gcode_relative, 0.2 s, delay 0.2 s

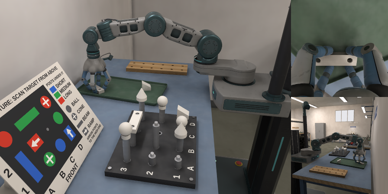R 747 109 22, 1 -1 -100, -13 99 -1, 50, tips 0 -35 158, 35 0 158, 0 34 158, -35 0 158. Base. Camera 296 1174 571, 16 -87 -47, -98 -19 0

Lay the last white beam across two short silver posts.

G91 G1 X-0.3 Y0.1 Z7.1 A0.0 B0.0 C0.0 S30.2
M100 (thumb) 0.0 1.5 -0.5
M100 (index) -3.0 0.0 -1.0
M100 (middle) 0.0 -2.9 -1.2
M100 (ring) 2.7 0.0 -1.0
